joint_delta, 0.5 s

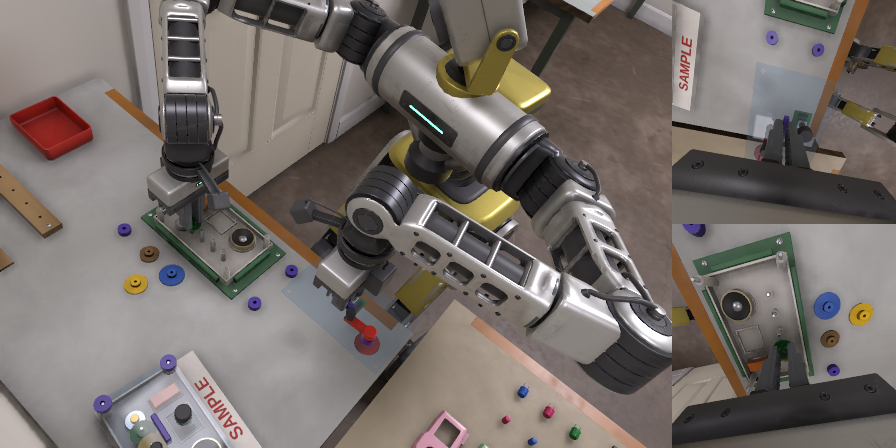R joints 108 34 -105 96 -76 84 -39, 459 -137 47, 0 0 -100, 99 15 0, 11. L joints 111 40 -92 110 -71 95 -11, 389 134 114, 0 0 -100, -99 -15 0, 6. Torso joints 253. Base. Camera 719 316 737, -51 -36 -78, -74 65 18

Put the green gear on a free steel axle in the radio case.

R488501495505489488503489 L500500500500500500500494 B500500500
